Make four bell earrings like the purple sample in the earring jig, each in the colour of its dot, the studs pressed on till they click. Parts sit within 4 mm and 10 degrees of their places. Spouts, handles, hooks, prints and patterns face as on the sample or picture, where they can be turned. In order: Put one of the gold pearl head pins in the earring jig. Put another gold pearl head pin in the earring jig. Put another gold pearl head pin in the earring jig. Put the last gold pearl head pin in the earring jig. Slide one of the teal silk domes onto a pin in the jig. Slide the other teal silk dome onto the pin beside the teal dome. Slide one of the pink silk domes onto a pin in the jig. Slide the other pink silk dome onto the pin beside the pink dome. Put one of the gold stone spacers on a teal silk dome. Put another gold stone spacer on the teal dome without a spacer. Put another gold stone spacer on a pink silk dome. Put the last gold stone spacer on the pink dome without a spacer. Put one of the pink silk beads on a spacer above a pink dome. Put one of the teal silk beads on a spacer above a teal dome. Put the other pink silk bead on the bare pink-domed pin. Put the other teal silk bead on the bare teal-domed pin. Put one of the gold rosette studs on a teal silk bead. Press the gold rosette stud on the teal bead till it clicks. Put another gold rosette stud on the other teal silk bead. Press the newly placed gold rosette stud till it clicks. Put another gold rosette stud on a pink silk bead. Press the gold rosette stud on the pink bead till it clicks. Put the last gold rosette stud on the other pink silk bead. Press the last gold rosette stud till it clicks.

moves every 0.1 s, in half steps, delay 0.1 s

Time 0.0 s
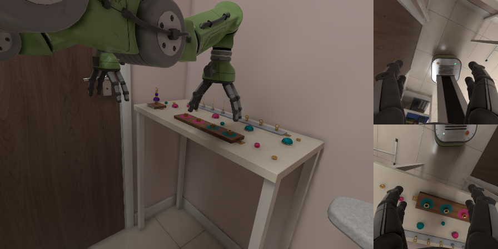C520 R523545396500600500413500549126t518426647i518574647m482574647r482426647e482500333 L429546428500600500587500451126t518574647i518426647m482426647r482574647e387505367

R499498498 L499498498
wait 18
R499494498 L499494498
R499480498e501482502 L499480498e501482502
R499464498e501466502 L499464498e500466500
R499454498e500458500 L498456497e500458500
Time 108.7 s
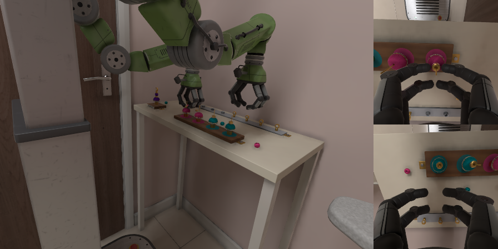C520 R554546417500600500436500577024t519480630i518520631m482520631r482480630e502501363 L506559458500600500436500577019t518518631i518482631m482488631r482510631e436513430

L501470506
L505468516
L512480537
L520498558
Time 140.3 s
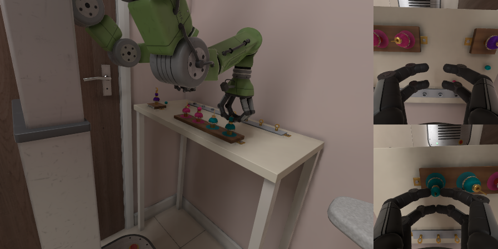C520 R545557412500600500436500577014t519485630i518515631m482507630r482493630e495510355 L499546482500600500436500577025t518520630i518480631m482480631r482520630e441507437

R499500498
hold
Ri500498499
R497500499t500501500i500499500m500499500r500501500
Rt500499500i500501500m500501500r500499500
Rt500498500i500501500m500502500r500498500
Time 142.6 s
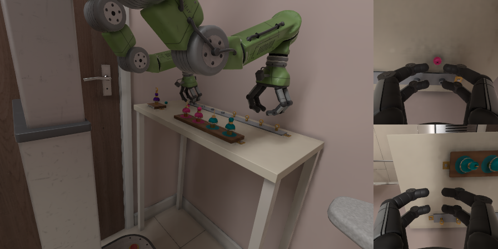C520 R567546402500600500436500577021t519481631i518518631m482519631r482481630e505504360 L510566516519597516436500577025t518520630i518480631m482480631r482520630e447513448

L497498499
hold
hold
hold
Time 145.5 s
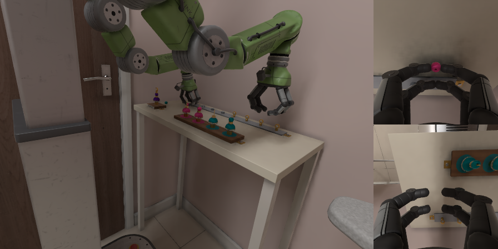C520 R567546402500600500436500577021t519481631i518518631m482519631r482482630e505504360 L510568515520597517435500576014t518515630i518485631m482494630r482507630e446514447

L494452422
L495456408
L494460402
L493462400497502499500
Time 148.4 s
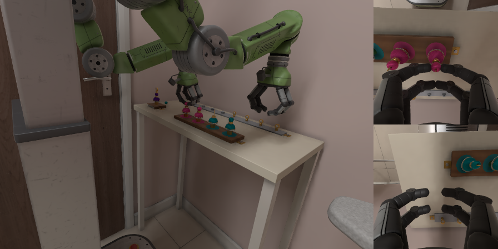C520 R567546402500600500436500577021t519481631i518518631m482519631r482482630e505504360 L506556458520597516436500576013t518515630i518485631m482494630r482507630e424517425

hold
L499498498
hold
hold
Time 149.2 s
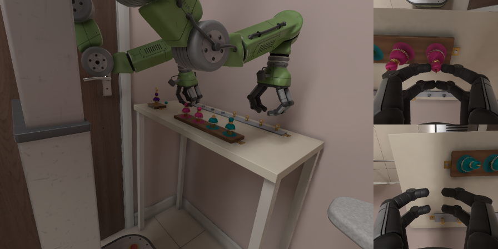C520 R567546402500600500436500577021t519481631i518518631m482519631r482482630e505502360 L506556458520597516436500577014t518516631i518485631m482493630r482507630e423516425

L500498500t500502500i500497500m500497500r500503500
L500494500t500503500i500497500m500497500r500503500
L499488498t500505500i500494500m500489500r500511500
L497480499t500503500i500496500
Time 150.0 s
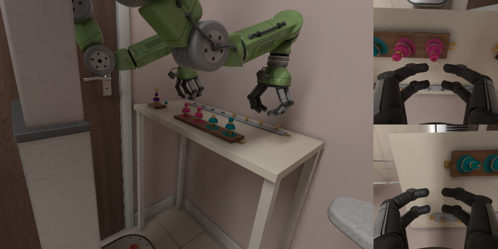C520 R567546402500600500436500577021t519481631i518518631m482519631r482482630e505502360 L505548460520597516436500577025t518520631i518480631m482481630r482519630e425515425

L469502571494500506500
L462520587495500507500
L459530593493500508500
L459530593493500508500
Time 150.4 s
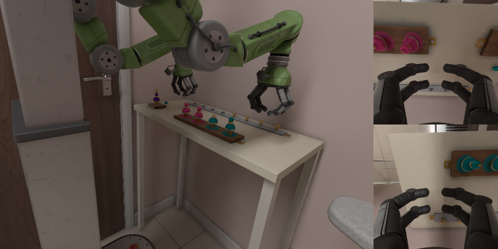C520 R567546402500600500436500577021t519481631i518518631m482519631r482482630e505502360 L499550476515598512436501577024t518520631i518480631m482480630r482519630e429514427

L459532593496500509500
L459532593496500509500
L457532594495500507500
L458532596495500507500
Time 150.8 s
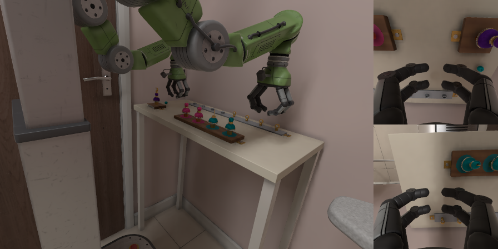C520 R567546402500600500436500577021t519481631i518518631m482519631r482482630e505502360 L490557496509599506436501577024t518520631i518480631m482480630r482519630e435514434

L460532595496500509500
L461530592496500509500
L463528584496500509500
L469524574497500506500
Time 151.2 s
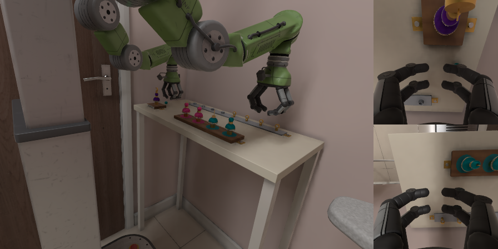C520 R567546402500600500436500577021t519481631i518518631m482519631r482482630e505502360 L482564516503600501436501577024t518520631i518480631m482480630r482519630e440511448

L479516551499500505500
L487508529
L493502511
hold
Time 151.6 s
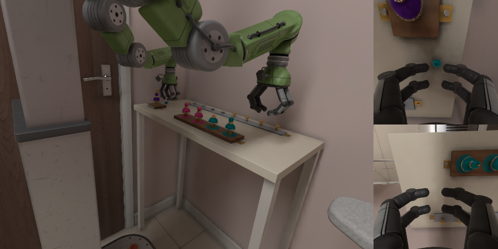C520 R567546402500600500436500577021t519481631i518518631m482519631r482482630e505502360 L477567526500600499436501577024t518520631i518480631m482480630r482519630e443509458

hold
hold
hold
hold
hold
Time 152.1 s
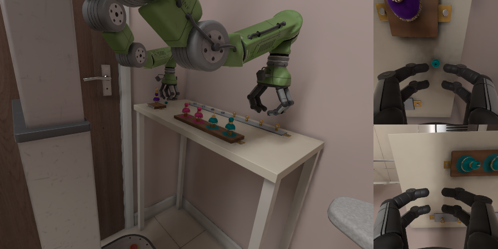C520 R567546402500600500436500577021t519481631i518518631m482519631r482482630e505502360 L477567527500600500436500577024t518520631i518480631m482480630r482519630e443509458

hold
L501498497
hold
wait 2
L499510498
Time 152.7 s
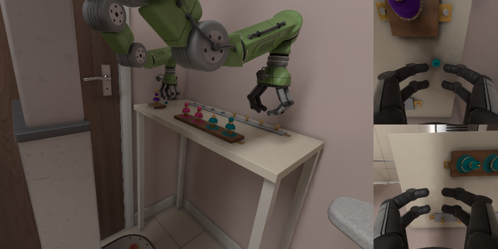C520 R567546402500600500436500577021t519481631i518518631m482519631r482482630e505502360 L478567526500600500436500577024t518520631i518480631m482480630r482519630e443509458

L501520497
L501524497
L499522498t500496500i500503500m500503500r500498500
L499516498t500494500i500505500m500505500r500495500
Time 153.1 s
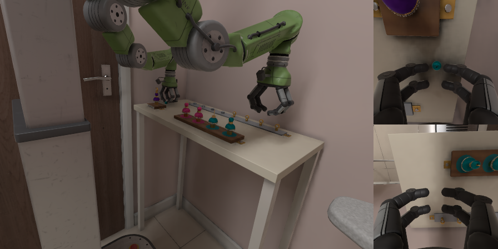C520 R567546402500600500436500577021t519481631i518518631m482519631r482482630e505502360 L478571527500600500436500577024t518520631i518480631m482480630r482519630e443509458

L499510498i500505500
Lt500496500i500505500m500505500r500495500
Lt500502500i500501500m500505500r500495500
Lm500505500r500495500
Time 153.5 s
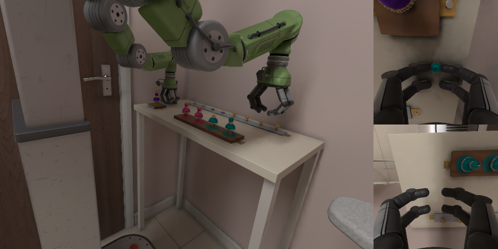C520 R567546402500600500436500577021t519481631i518518631m482519631r482482630e505502360 L478573527500600500436500577015t518515631i518484631m482486630r482514630e443510458

Li500499500m500505500r500495500
Lm500505500r500495500
Lm500505500r500495500
Lm500505500r500495500
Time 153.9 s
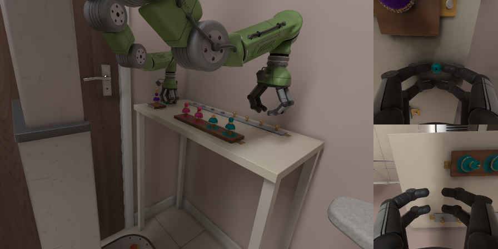C520 R567546402500600500436500577021t519481631i518518631m482519631r482482630e505502360 L478573527500600500436500577017t518517630i518484630m482492630r482508630e443510458

Lt500497499i500502499m500501499r500499499
Li500504499m500502499r500499499
Lt500496500r500498499
hold
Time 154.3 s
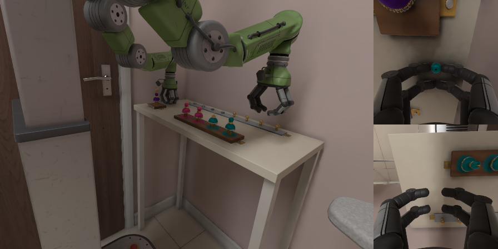C520 R567546402500600500436500577021t519481631i518518631m482519631r482482630e505502360 L478573527500600500436500577014t518515630i518485630m482493630r482507630e443510458

L498492497t500498500
L501482495
L509468483t500498499
L517460465
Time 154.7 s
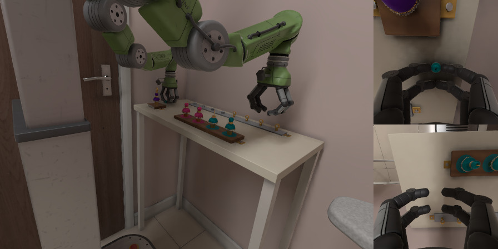C520 R567546402500600500436500577021t519481631i518518631m482519631r482482630e505502360 L478571526500600500436500577014t518515631i518485631m482493630r482507630e443510457

L529460442
L539464424
L547472410
L551476405
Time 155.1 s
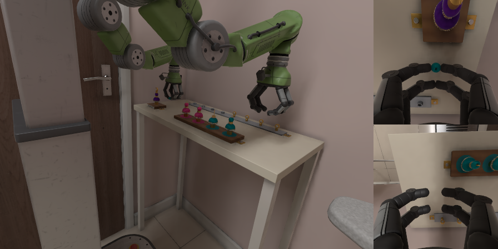C520 R567546402500600500436500577021t519481631i518518631m482519631r482482630e505502360 L485563513500600501436500577014t518515631i518485631m482493630r482507630e442510450

L552478403
L552478403
L552478403
L552478403
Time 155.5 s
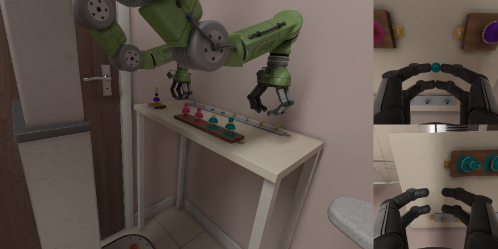C520 R567546402500600500436500577021t519481631i518518631m482519631r482482630e505502360 L496558492500600501436499577014t518515631i518485631m482493630r482507630e442512441

L552478403
L552478403
L552478403
L551480401
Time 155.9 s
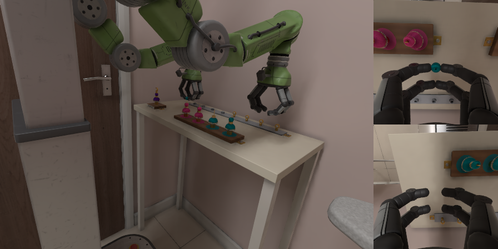C520 R567546402500600500436500577021t519481631i518518631m482519631r482482630e505502360 L508554471500600501436499577014t518515631i518485631m482493630r482507630e443511435

L552478403
L552478403
L552478403
L550478404
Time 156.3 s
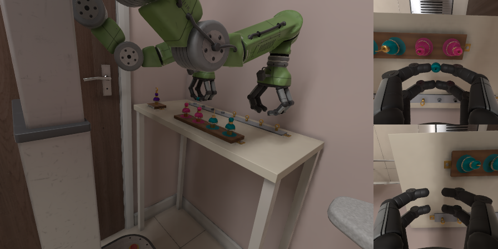C520 R567546402500600500436500577021t519481631i518518631m482519631r482482630e505502360 L519549450500600501436499577014t518515631i518485631m482493630r482507630e447510432

L549480409
L544488417
L535498436
L522508455
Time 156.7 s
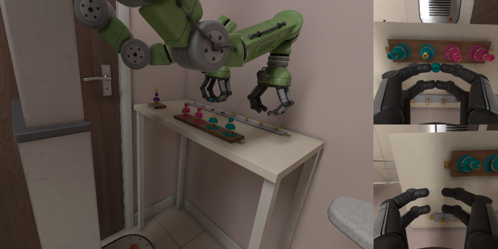C520 R567546402500600500436500577021t519481631i518518631m482519631r482482630e505502360 L529546431500600501436499577014t518515631i518485631m482493630r482507630e456508428

L509512476
L502512492
L498508501
hold
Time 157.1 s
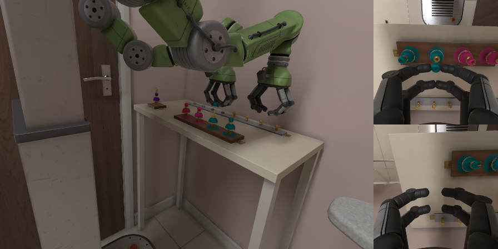C520 R567546402500600500436500577021t519481631i518518631m482519631r482482630e505502360 L532549427500600500436500577014t518515631i518485631m482493630r482507630e458509426

hold
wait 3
L496498500
hold
hold
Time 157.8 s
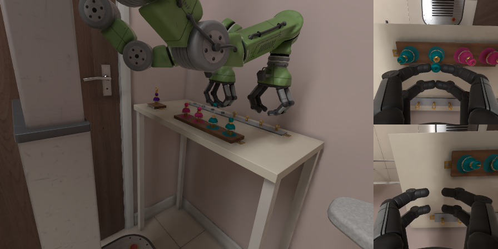C520 R567546402500600500436500577021t519481631i518518631m482519631r482482630e505502360 L532549427500600500436500577014t518515631i518485631m482493630r482507630e458509426

hold
L497506502
L497510502
L497512502
L497512499
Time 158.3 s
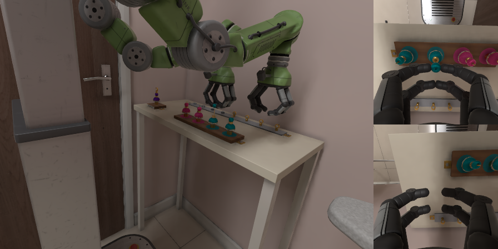C520 R567546402500600500436500577021t519481631i518518631m482519631r482482630e505502360 L531550427500600500436500577014t518515631i518485631m482493630r482507630e458510426

L497512499
L497514499
L498516501
L497520499
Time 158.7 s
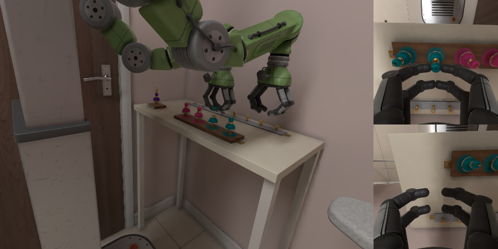C520 R567546402500600500436500577021t519481631i518518631m482519631r482482630e505502360 L532553427500600500436500577014t518515631i518485631m482493630r482507630e457511426

L497518499
L497514499
hold
hold
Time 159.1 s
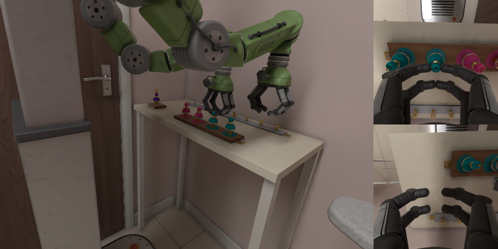C520 R567546402500600500436500577021t519481631i518518631m482519631r482482630e505502360 L532557427500600500436500577014t518515631i518485631m482493630r482507630e456512426

hold
L497500499t500499499i500501499m500501499r500499499
Lt500499500i500501500m500501500r500499500
Lt500501500i500499500m500499500r500501500
Lt500502500i500498500m500498500r500502500
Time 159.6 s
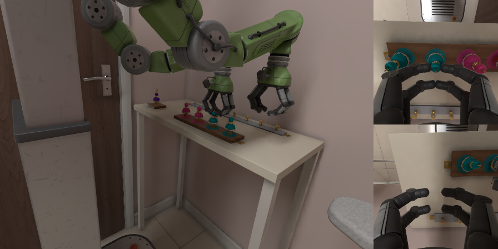C520 R567546402500600500436500577021t519481631i518518631m482519631r482482630e505502360 L532558427500600500436500577014t518515631i518485631m482493630r482507630e456512426

Lt500503500i500497500m500497500r500503500
L497496502t500503500i500497500m500497500r500503500
R501496502 L497488502t500506500i500494500m500489500r500511500
R505496509 L497478499t500499500i500499500m500494500r500507500
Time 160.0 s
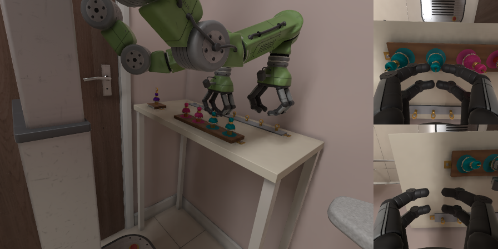C520 R567546402500600500436500577021t519481631i518518631m482519631r482482630e505502360 L532557428500600500436500577020t518518631i518482631m482490631r482509631e456512426

R518500522 L495462503t500503500i500495500m500490500r500510500
R531508538 L490450510t500508500i500491500m500488500r500512500
R544516553 L479450528t500511500i500489500m500486500r500513500
R552526562 L470460548t500508500i500493500m500490500r500510500
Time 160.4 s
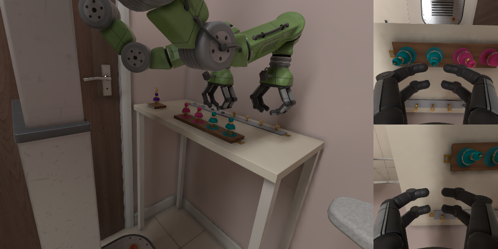C520 R571547406500600500436500577021t519481631i518518631m482519631r482482630e510502364 L531550428500600500436500577030t518522631i518476631m482479631r482521631e457510427

R558532568 L456474567
R558534568 L445484580
R558532568 L441490585
R557532566 L439492586
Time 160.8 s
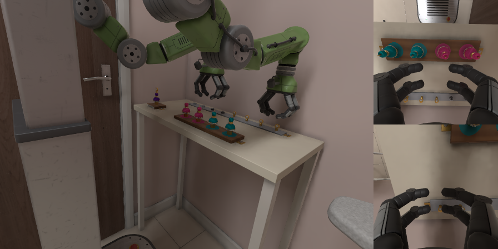C520 R584554420499600499436500577021t519481631i518518631m482519631r482482630e523500374 L522544442501600500436501577045t518530631i518469631m482470631r482530631e450508430

R551528560 L440494588
R544524553 L441494590
R531518538 L439492591
R520510523 L438492589
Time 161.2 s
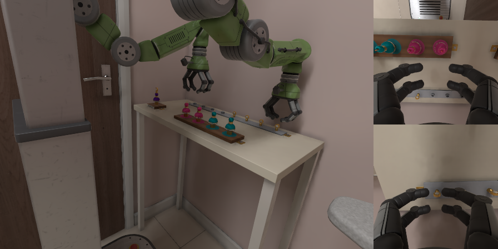C520 R596560433499600499436500577021t519481631i518518631m482519631r482482630e535494386 L510542461501600499436501577045t518530631i518469631m482469631r482531631e443506433

R508504509 L439492586
L439494586
L442494587
L444496583
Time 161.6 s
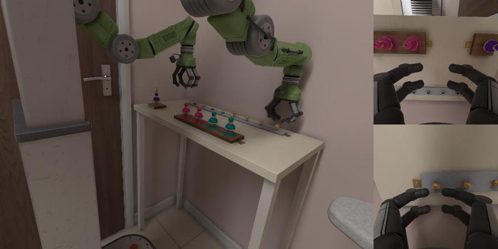C520 R598562436500600500436500577021t519481631i518518631m482519631r482482630e538492388 L498540480501600499436501577045t518530631i518469631m482469631r482531631e440504436

L453498571
L463504556
L477508532
L488506516
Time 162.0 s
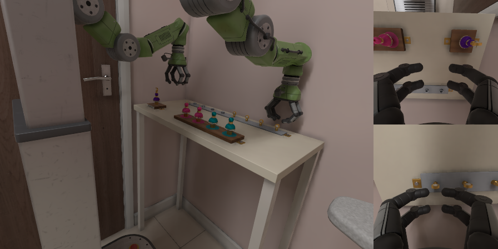C520 R598562436500600500436500577021t519481631i518518631m482519631r482482630e538492388 L488541495500600499436501577045t518530631i518469631m482469631r482531631e440503440

L495504503
hold
hold
hold
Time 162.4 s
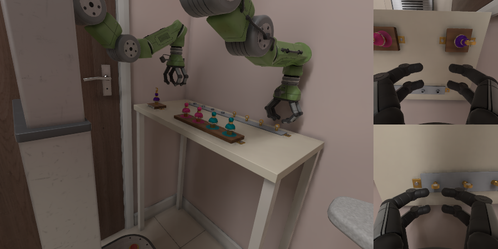C520 R598562436500600500436500577021t519481631i518518631m482519631r482482630e538492388 L486542498500600500436500577045t518530631i518469631m482469631r482531631e439504441

hold
hold
L499498498
L501498497
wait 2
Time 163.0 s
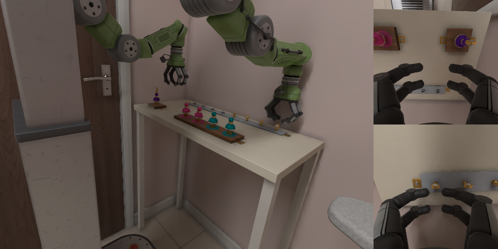C520 R598562436500600500436500577021t519481631i518518631m482519631r482482630e538492388 L487542497500600500436500577045t518530631i518469631m482469631r482531631e440504441

hold
R496508498
R495516496
R496520498
R499520498t500503500i500497500m500497500r500503500
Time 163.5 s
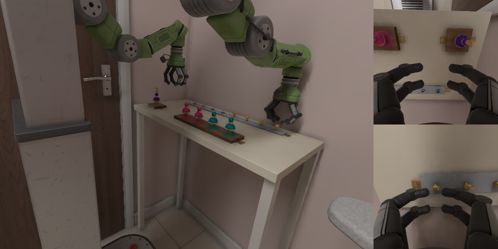C520 R598564436500600500436500577021t519481631i518518631m482519631r482482630e538492388 L487542497500600500436500577045t518530631i518469631m482469631r482531631e440504441

R499514498t500505500i500495500m500495500r500505500
R499508498i500495500m500495500r500505500
Rt500504500i500495500m500495500r500505500
Rt500498500i500500499m500495500r500505500
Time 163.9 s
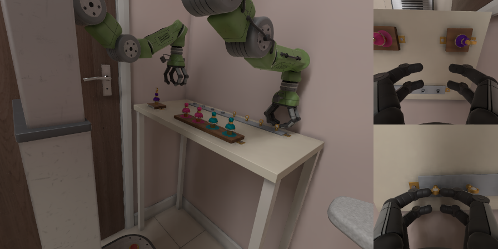C520 R598567436500600500436500577014t519485631i518515631m482515631r482485631e538492388 L487542497500600500436500577045t518530631i518469631m482469631r482531631e440504441

Ri500500499m500495500r500505500
R496502498m500495500r500505500
Rm500495500r500505500
Rm500495500r500505500
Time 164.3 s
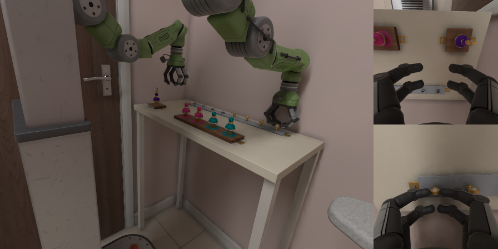C520 R598567436500600500436500577015t519483631i518515630m482509631r482491631e538493388 L487542497500600500436500577045t518530631i518469631m482469631r482531631e440504441

Rt500503499i500497499m500498498r500502498
Rt500506498i500494497m500496496r500504496
Rt500507497i500491496m500494495r500506495
R499498498i500492496
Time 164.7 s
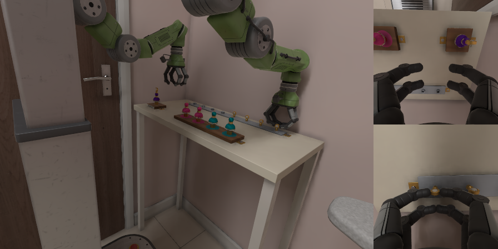C520 R598568436500600500436500577013t519485630i518514630m482507630r482494630e538493388 L487542497500600500436500577045t518530631i518469631m482469631r482531631e440504441

R499496498t500506497i500491496m500493496r500507496
R499488498r500507497
R496478498m500493497
R493460495
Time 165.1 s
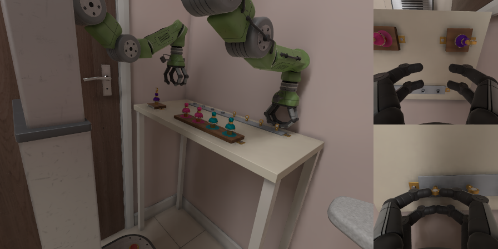C520 R598567436500600500436500577012t519486630i518514630m482506629r482494629e538493388 L487542497500600500436500577045t518530631i518469631m482469631r482531631e440504441

R484446493
R465442483
R444446475
R422456465
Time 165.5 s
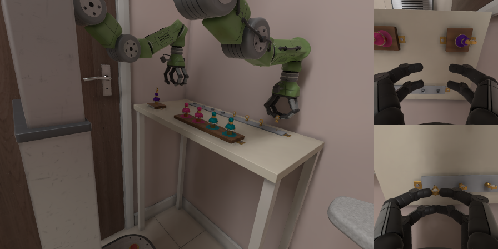C520 R595557434501600500436500577012t519486630i518514630m482506630r482494630e534494385 L487542497500600500436500577045t518530631i518469631m482469631r482531631e440504441

R406466457
R399472454
R399472454
R399474454
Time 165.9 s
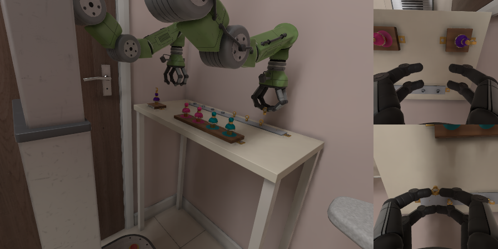C520 R576549426501600501436500577012t519486630i518514630m482506630r482494630e519501375 L486542497500600500436500577045t518530631i518469631m482469631r482531631e440504441

R399476454 L499498498
R406478457
R412484461
R431498468
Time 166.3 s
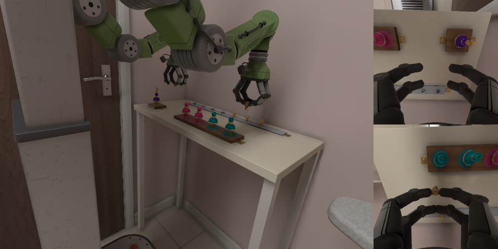C520 R555543417501600501436500577012t519486630i518514630m482506630r482494630e503503363 L486542497500600500436500577045t518530631i518469631m482469631r482531631e440504441

R452508477
R474514487
R488516495
hold
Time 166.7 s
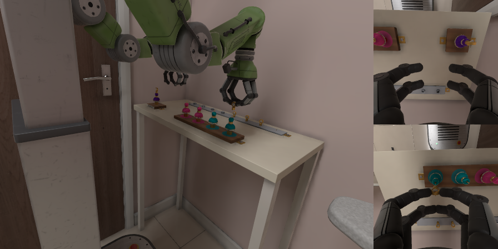C520 R544544412501600500436500577012t519486630i518514630m482506630r482494630e496504356 L486542497500600500436500577045t518530631i518469631m482469631r482531631e440504441

R499502498
R498500497
hold
hold
